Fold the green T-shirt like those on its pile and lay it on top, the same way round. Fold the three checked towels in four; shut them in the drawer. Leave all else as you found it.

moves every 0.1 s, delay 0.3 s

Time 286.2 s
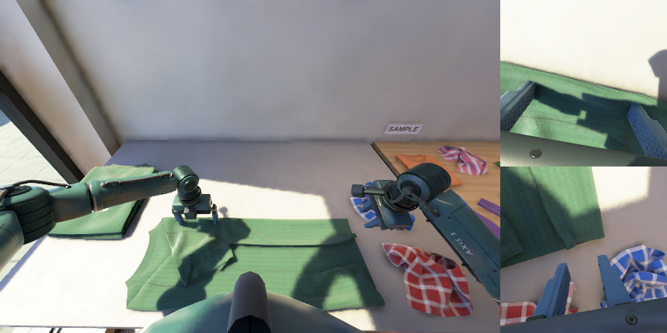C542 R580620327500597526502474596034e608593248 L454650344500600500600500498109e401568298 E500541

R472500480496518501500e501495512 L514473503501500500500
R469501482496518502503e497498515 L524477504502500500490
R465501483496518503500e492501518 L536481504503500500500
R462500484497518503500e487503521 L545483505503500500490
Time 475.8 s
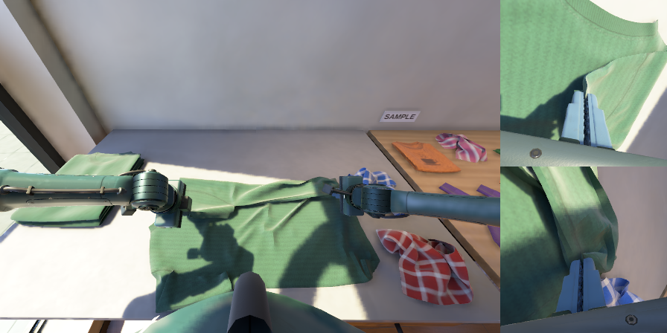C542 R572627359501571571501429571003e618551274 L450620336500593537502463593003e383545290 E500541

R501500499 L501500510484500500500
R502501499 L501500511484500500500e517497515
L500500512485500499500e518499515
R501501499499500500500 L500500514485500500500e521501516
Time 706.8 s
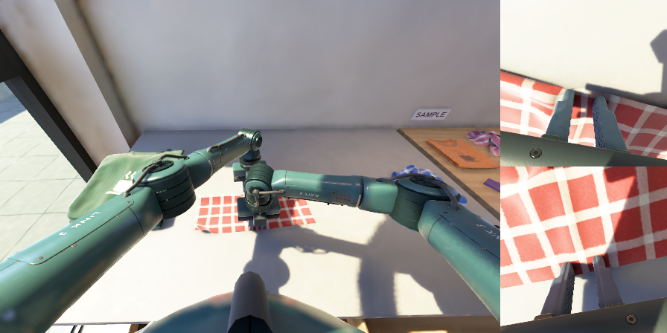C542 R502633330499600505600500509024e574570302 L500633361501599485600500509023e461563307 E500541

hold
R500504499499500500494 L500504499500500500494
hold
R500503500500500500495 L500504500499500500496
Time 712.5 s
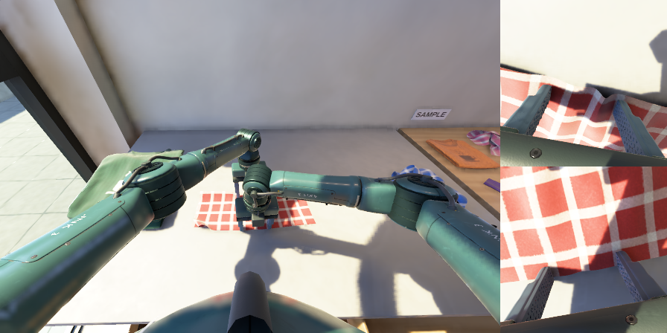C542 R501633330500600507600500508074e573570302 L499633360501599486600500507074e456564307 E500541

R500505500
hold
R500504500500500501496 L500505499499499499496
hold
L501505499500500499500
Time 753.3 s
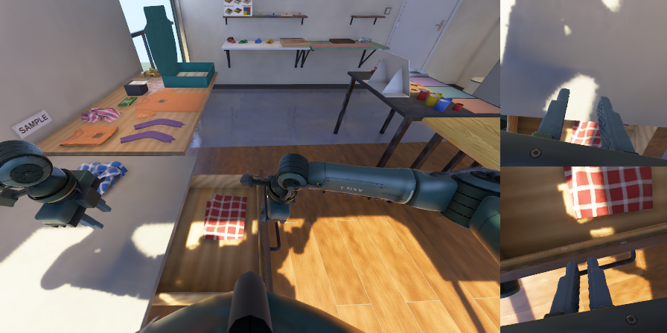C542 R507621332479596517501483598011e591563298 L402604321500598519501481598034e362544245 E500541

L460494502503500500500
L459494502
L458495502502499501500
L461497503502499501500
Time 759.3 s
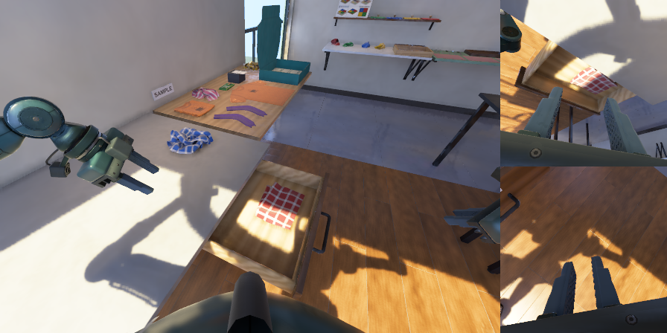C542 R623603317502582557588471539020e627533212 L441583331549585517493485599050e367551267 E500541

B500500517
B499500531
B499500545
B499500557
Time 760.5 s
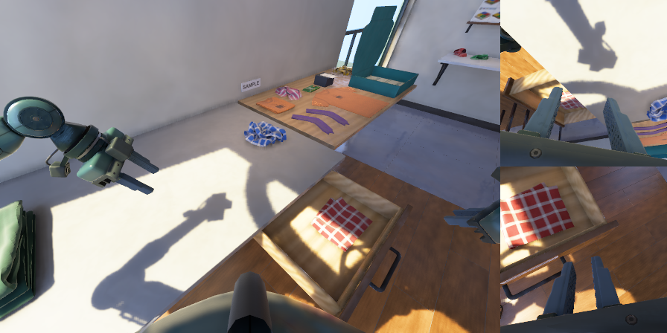C542 R623603317502582557588471539020e628533214 L441583331549585517493485599050e367551264 E500541

B499500543
B499500530
B500500517
B501500509
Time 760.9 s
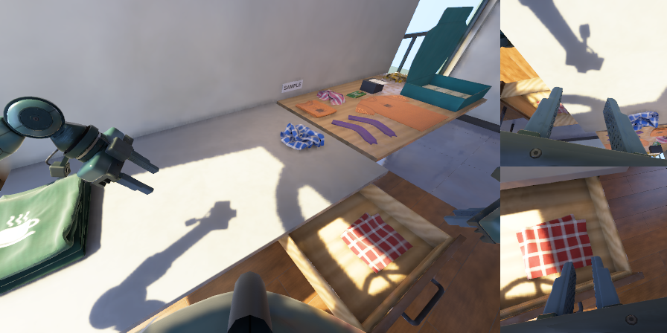C542 R623603317502582557588471539020e628533214 L441583331549585517493485599050e367551264 E500541

B506499513
B512498528
B518497544
B522496556
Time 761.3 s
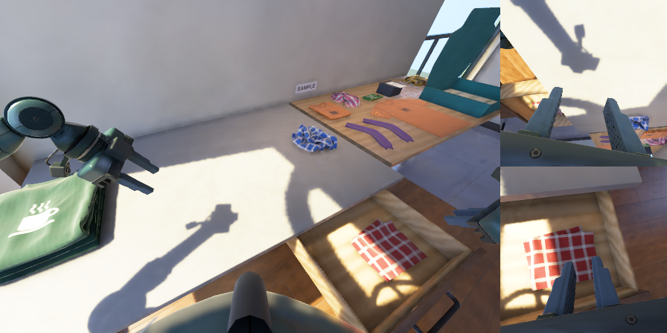C542 R623603317502582557588471539020e628533214 L441583331549585517493485599050e367551265 E500541

B526496565
B529496572
B530496575
B529496574
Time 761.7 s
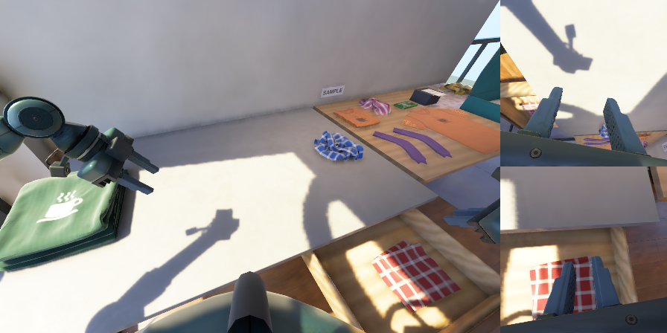C542 R623603317502582557588471539020e627533209 L441583331549586517493485599050e368551266 E500541

B527496568
B524496561
B520497550
B515498536
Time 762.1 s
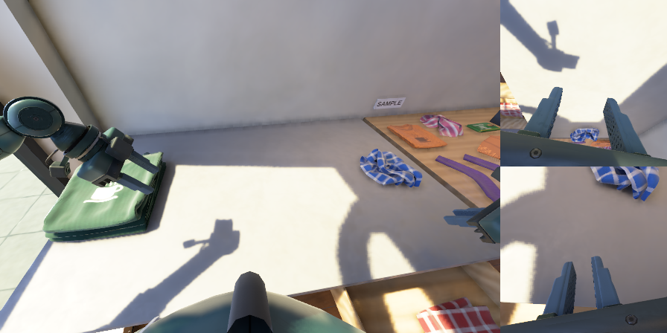C542 R623603317502582557588471539020e628533214 L441583331549585517493485599050e367551264 E500541

B509498522
hold
hold
hold
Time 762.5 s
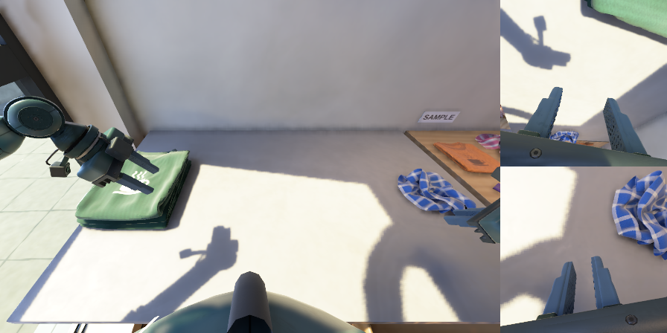C542 R623603317502582557588471539020e628533213 L441584331549585517493485599050e367551264 E500541

hold
hold
hold
R507503501502502502500
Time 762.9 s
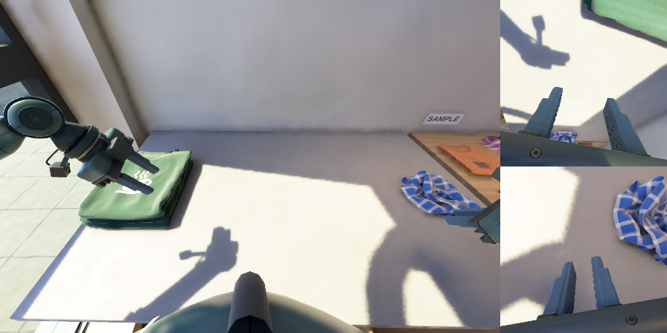C542 R623603317502582557588471539020e628533214 L441584331549586517493485599050e367551264 E500541

R515506502504503503500
R525511503506505506500
R532513504507507507500
R535515505508508508500
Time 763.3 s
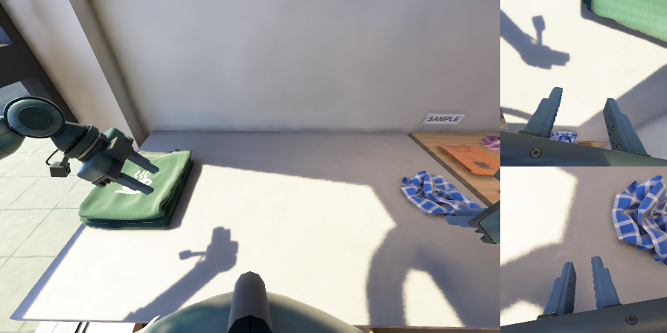C542 R625604317501581558589472537020e628533214 L441584331549586517493485599050e367551264 E500541

R535515505508507508500
R536514504509508507500
R536514504509508507500
R536516504508508508500
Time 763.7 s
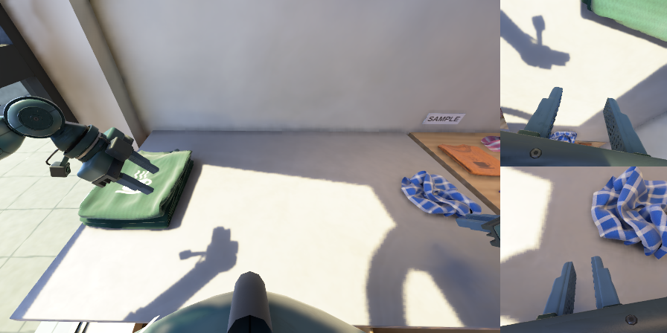C542 R639610319499574568595479524020e628535215 L441583331549585517493485599050e367551264 E500541

R535516504508508508500
R534517504508508508500
R531517504508507508500e501520515
R525513504506505507500e502507520
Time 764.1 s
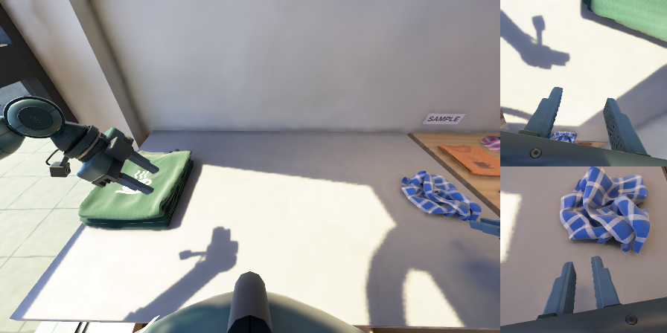C542 R655616320500565576599488511020e629544217 L441583331549586517493485599050e367551264 E500541

R520509501504504505500e503494522
R518507500503504504500e503488526
R516507500503504503500
R515505502504504502500
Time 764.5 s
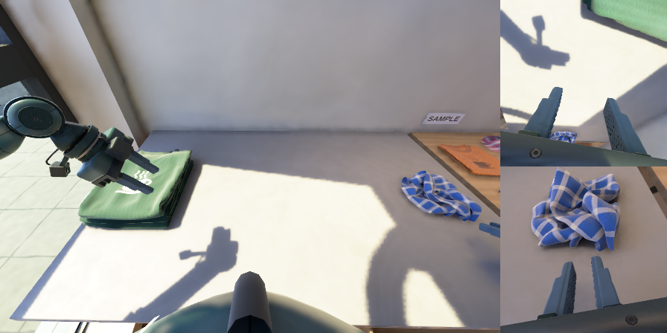C542 R666621322500557582600496502020e630548225 L441583331549586517493485599050e367551264 E500541

R510503502
hold
hold
hold
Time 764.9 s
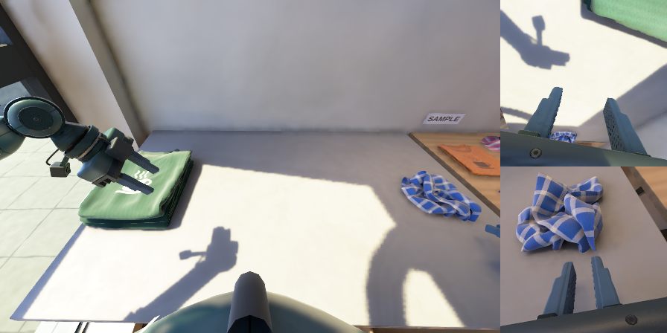C542 R672623322502553585600499498020e631545233 L441584331549586517493485599050e367551264 E500541

R502501503
R505502506
R508505509500500501500
R509506511500501501500
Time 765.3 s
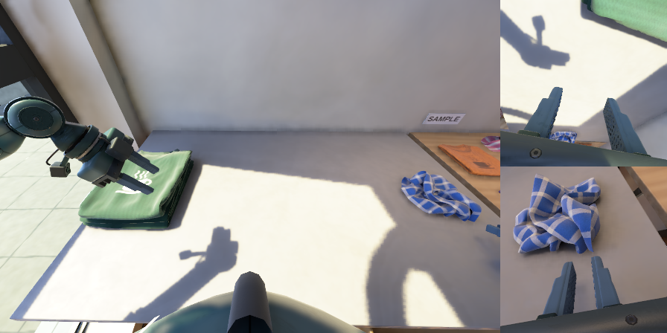C542 R672623322503553585600499497020e631545235 L441584331549586517493485599050e367551264 E500541

R506507513e496509521
R504507514e496512516
R503508513e496513515
R502507514e495512515
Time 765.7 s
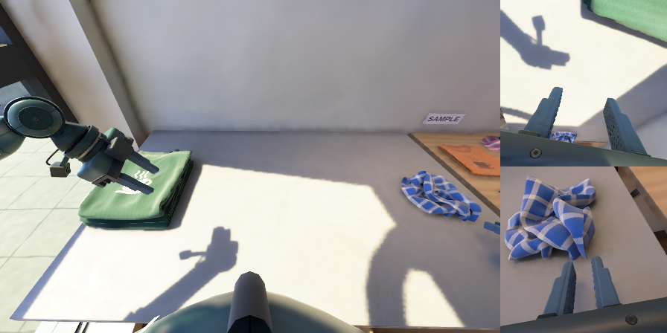C542 R675625326502553585600500497020e630546244 L441584331549586517493485599050e367551264 E500541

R501506513e496512515
R501506511e496512512
R500505509
R500504506
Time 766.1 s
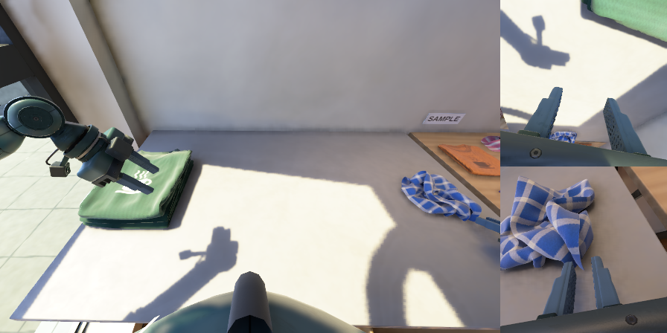C542 R676629333502553585600501497020e628552252 L441583331549586517493485599050e367551264 E500541

R500502503
hold
hold
R500500500500500500480
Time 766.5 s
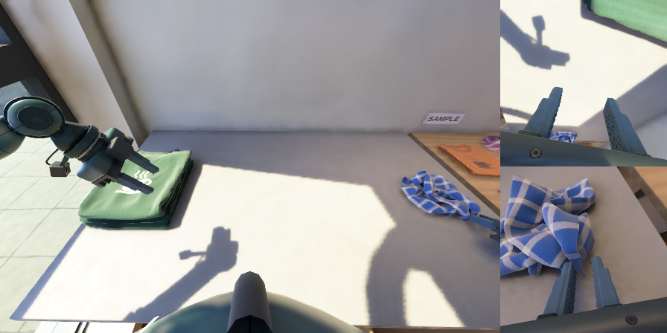C542 R676631336502553585600501497020e626554255 L441583331549586517493485599050e367551264 E500541

hold
hold
hold
hold
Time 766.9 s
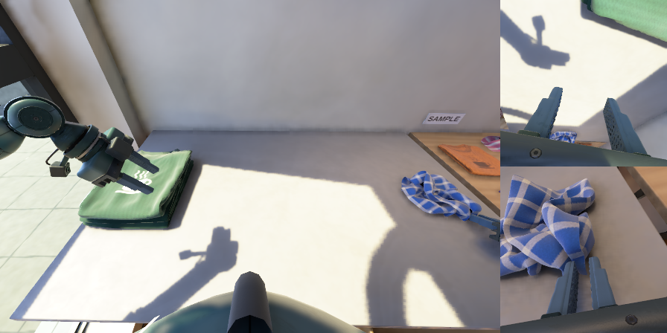C542 R676631336502553585600501497006e626555255 L441583331549586517493485599050e367551264 E500541

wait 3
R499491500498500500500
R497482501497500500500e507482484
R495472501495500500500e509477475
R493466502494499499500
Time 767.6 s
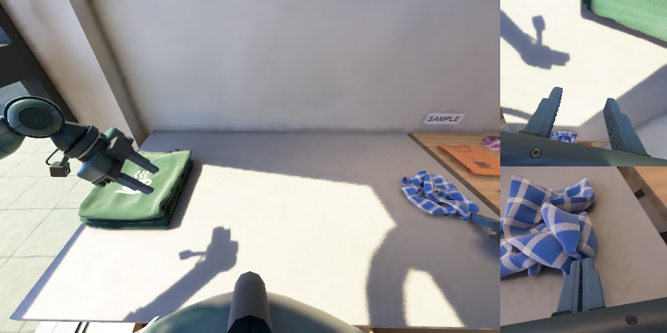C542 R676630336502553585600501497002e627553254 L441583331549586517493485599050e367551264 E500541

R492465503493498499500
R490469502494498499500
R490471502495497498500
R488469502496494494500
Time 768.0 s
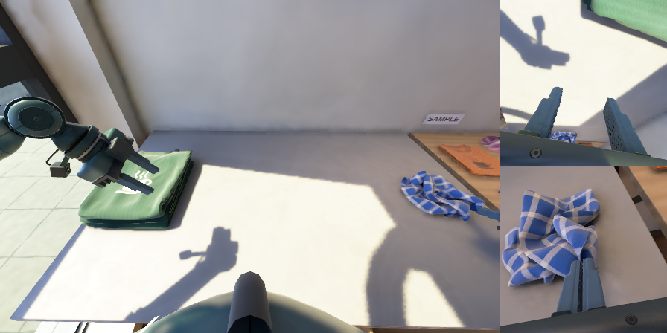C542 R674620336503559581600500496002e629546246 L441584331549586517493485599050e367551264 E500541

R487466502497491490500
R485464501498489488500
R484465501498489488500
R482467501498489488500
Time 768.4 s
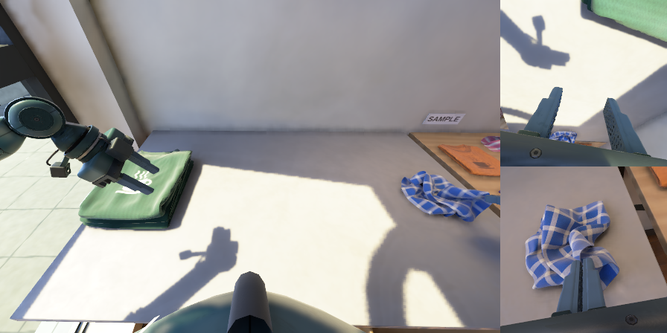C542 R670607337502565576600496501002e631543236 L441584331549586517493485599050e367551264 E500541

R480468501498489488500
R479468501498489488500
R478469501498489488500
R477470501499489488500
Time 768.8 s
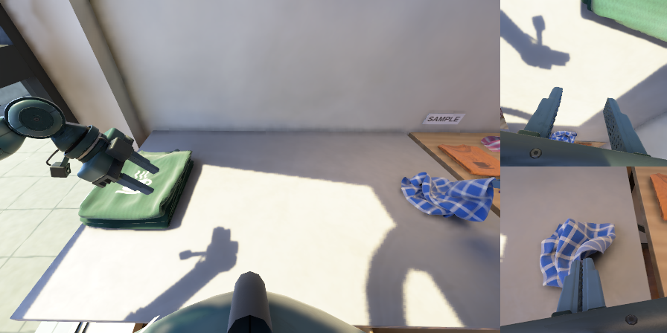C542 R663592337501567574596479517002e630544229 L441584331549586517493485599050e367551264 E500541

R476471502499489488500
R475472502498489488500
R474472502498489489500
R474472502499489490500
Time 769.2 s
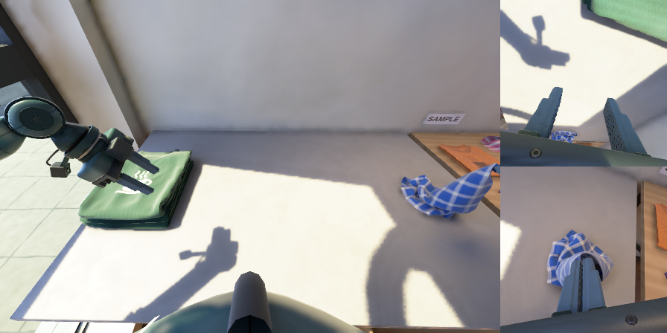C542 R653578338502569573586462534002e630545225 L441584331549586517493485599050e367551264 E500541

R473473502499489491500
R471473502500489492500
R469472502501489493500
R467471502501489494500
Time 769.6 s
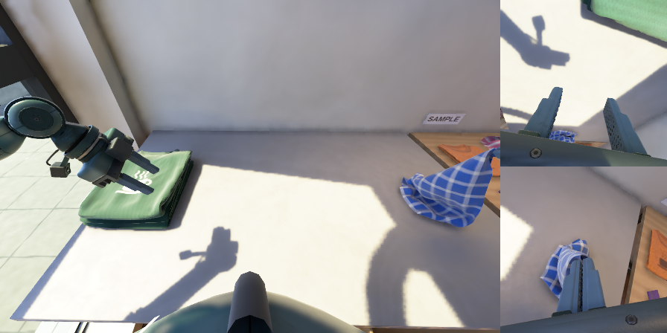C542 R643567338502570571574451546002e630544226 L441584331549586517493485599050e367551264 E500541

R466472503501490494500
R465473503501490494500
R464473502501489494500
R462473502501489494500
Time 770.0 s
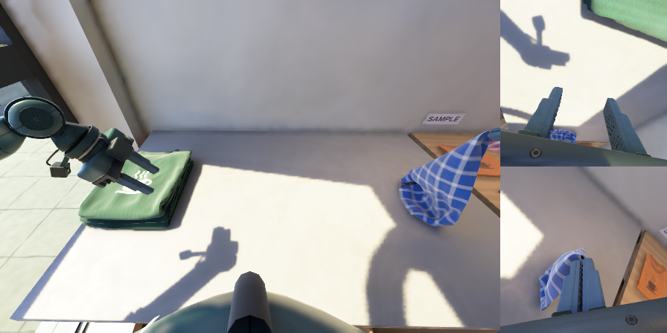C542 R629554340498570572559443557002e631542229 L441584331549586517493485599050e367551264 E500541

R461474503502489494500
R460475503502489494500
R460477502501489494500
R459478502501490494500
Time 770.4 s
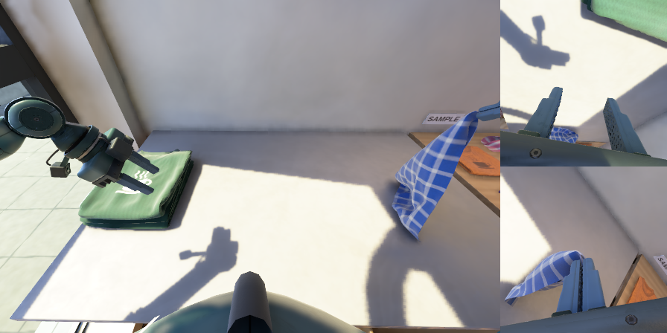C542 R613543341493569572544437564002e631539236 L441584331549586517493485599050e367551264 E500541

R459479502501490494500
R459481502502489494500e494482520
R459483502502489494500e494483519
R459484502503489495500e493484519
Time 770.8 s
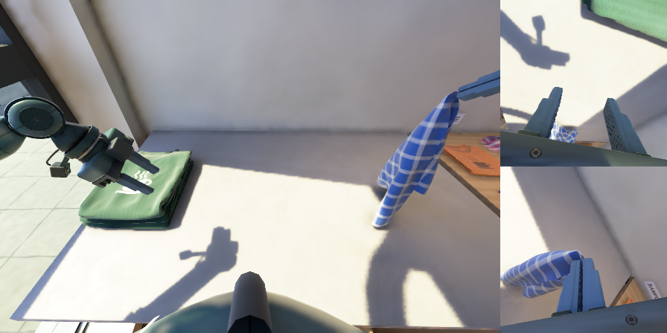C542 R598534342489568572530433568002e630535242 L441584331549586517493485599050e367551264 E500541

R459488502503488496500
R458487502504486496500
R457488502504485497500
R456488502505485498500
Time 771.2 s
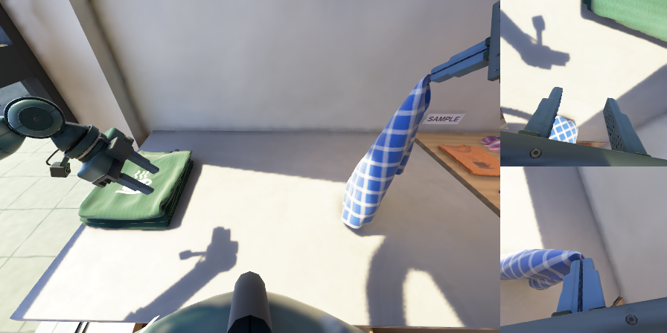C542 R581527343484568572514430570002e628529251 L441584331549586517493485599050e367551264 E500541

R456489502505485498500
R457488502505485498500
R456489502505485497500e488486518
R455490501505485498500
